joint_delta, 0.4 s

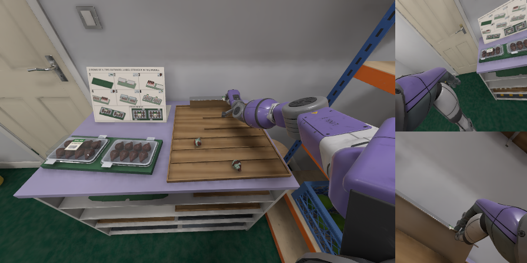R joints 93 57 -99 49 -42 -35 149, 670 -612 871, 65 -40 -65, 55 -33 76, 0, tips 15 38 125, 24 53 126, 6 53 126, -10 40 66. L joints 32 67 54 115 79 -113 7, 349 471 1112, 0 0 -100, -100 0 0, 96, tips 15 12 123, 21 -106 124, 4 -106 125, -13 -107 122. Torso joints 397. Base. Head -34 42. Camera 166 -47 1282, 61 -42 -67, -56 -83 0

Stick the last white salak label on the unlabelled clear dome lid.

R523539507569540494437500t500503499i499498499m500498498r500500496 L500500501500500499500500 B500500500 E501500
